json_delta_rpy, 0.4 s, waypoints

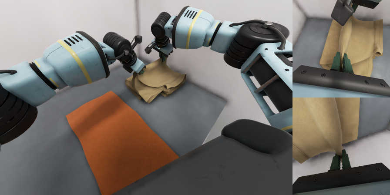R 708 -353 941, 31 -32 -89, 91 37 18, 7. L 639 -183 942, 38 -51 -77, -91 -36 -20, 10. Base. Head -23 48. Camera 210 -31 1231, 62 -26 -74, -39 -92 0

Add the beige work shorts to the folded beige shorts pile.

{"right": {"position": {"x": 33.6, "y": 13.2, "z": -38.7}, "rotation": {"roll": 1.0, "pitch": -2.1, "yaw": -0.1}, "grip": 0.05}, "left": {"position": {"x": 33.7, "y": 13.4, "z": -38.9}, "rotation": {"roll": 0.6, "pitch": -1.4, "yaw": 0.0}, "grip": 0.05}}
